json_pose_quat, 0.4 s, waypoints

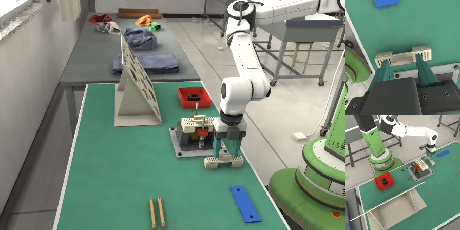R 837 48 57, 0 0 -100, 93 -36 0, 54. Base. Camera 1410 636 639, -46 -74 -49, -86 50 4
{"arm": {"position": [0.837, 0.048, 0.057], "rotation": [0.001, -0.826, -0.564, 0.001], "gripper": 0.054}, "base": [0.000, 0.000, 0.000]}

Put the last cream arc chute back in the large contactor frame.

{"arm": {"position": [0.837, 0.048, 0.044], "rotation": [0.001, -0.826, -0.564, 0.000]}}
